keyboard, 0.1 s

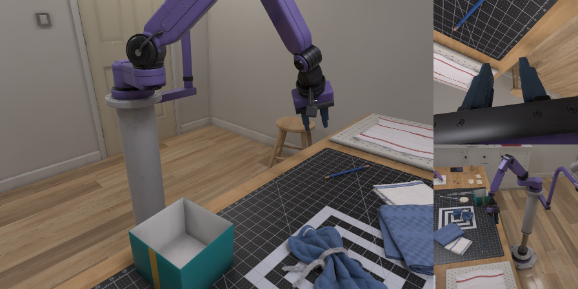R 275 279 750, 32 87 38, -95 28 15, 38. Camera 434, -1 41 91, 100 1 0

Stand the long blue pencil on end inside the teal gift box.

> d5 f7 s5 i1 e4
